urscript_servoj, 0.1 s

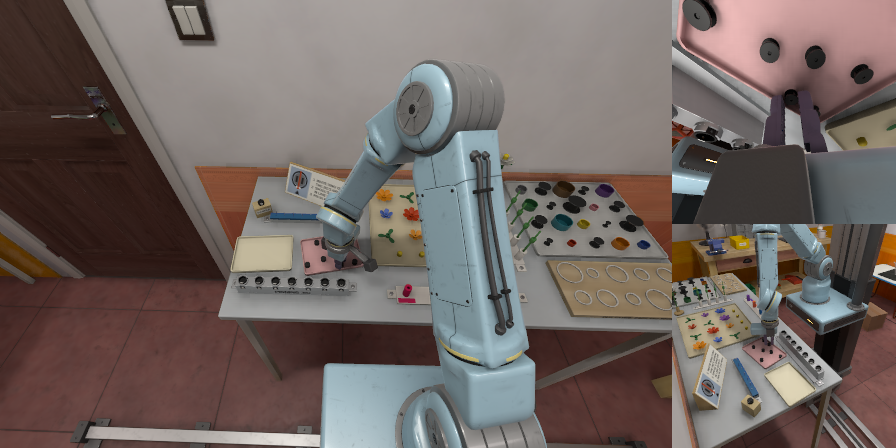R joints -10 42 21 124 -47 26 -6, 433 187 25, -1 0 -100, 90 -44 0, 15. Torso joints 496. Base. Camera 16 186 698, 63 1 -77, 2 -100 0
servoj([-0.1727, 0.7251, 0.3740, 2.1563, -0.8131, 0.4489, -0.1084])
rq_move(202)
set_torso([0.496])
set_base([0.000, 0.000, 0.0000])

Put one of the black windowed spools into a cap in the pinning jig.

servoj([-0.1718, 0.7245, 0.3735, 2.1570, -0.8132, 0.4481, -0.1085])
rq_move(212)
